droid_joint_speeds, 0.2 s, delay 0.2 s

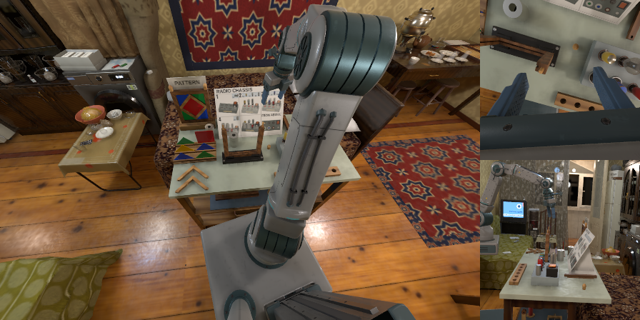R joints 37 16 13 94 3 60 -35, 536 -208 368, 20 3 -98, 15 -99 0, 77. Torso joints 545. Base. Camera -7 127 767, 56 -19 -81, -33 -95 0

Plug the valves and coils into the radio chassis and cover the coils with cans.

[-0.21, 0.24, 0.06, 0.34, 0.01, -0.75, 0.13, 0.30, 0.000, 0.000, 0.000, 0.00]
